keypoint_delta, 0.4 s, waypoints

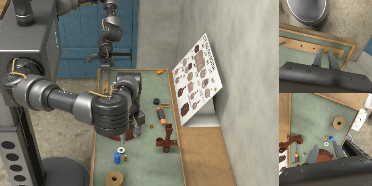R -2 1084 895, 0 100 0, -84 0 -53, 46. L -137 1255 1455, 0 100 0, -4 0 100, 21. Base. Camera 1294, 2 69 73, 100 -4 0

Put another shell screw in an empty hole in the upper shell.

R500500500 L500500500499500496499500505
